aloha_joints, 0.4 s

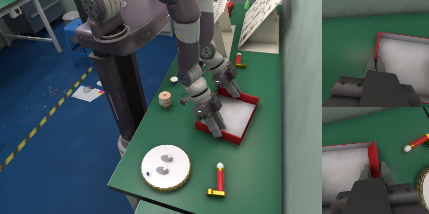R joints 4 41 52 86 13 -34 -18, 483 -244 31, 55 -16 -82, -4 -98 17, 33. L joints -40 61 20 88 63 -28 -31, 485 -44 33, 56 7 -83, -6 -99 -12, 8. Torso joints 782. Base. Camera 602 -740 661, -40 58 -71, 87 48 -11
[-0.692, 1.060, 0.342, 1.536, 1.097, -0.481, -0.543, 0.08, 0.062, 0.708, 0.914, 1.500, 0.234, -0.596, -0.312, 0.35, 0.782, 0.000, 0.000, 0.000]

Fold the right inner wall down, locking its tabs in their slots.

[-0.694, 1.083, 0.335, 1.523, 1.117, -0.487, -0.556, 0.05, 0.117, 0.695, 0.923, 1.495, 0.074, -0.565, -0.171, 0.27, 0.781, 0.000, 0.000, 0.000]
